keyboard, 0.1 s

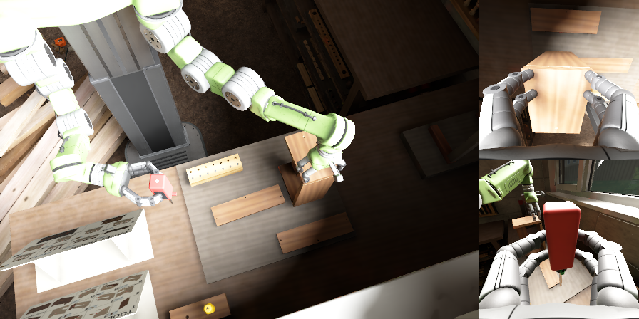R -240 977 323, 97 16 -17, -17 0 -99, 35, tips 18 -23 145, 18 28 146, -18 28 146, -18 -23 144. L 223 1086 412, 1 100 -2, -95 0 -31, 78, tips 18 47 146, 18 -47 146, -18 -45 146, -18 51 146. Base. Camera 2208, -2 92 38, 100 2 0

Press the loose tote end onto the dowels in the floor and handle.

R> x15 L> a1 f4 middle 0 -1 0 ring 0 -1 0
